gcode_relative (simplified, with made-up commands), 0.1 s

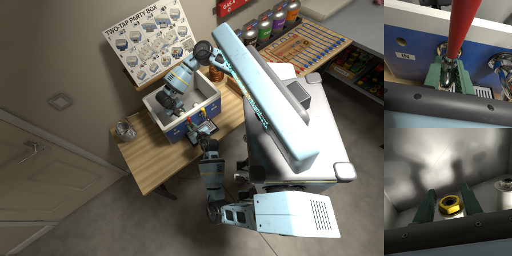R 462 -326 145, -22 -17 -96, -78 -56 28, 42. L 387 -218 163, 56 -74 -37, -81 -59 -4, 23. Base. Camera 207 273 1079, 17 -46 -87, -99 -5 -16

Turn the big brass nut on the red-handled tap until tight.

T1 G91 G1 X1.5 Y0.9 Z-0.3 A5.1 B-6.9 C-0.3 S42.1
T2 G91 G1 X0.0 Y0.0 Z0.0 A0.0 B0.0 C0.0 S0.3
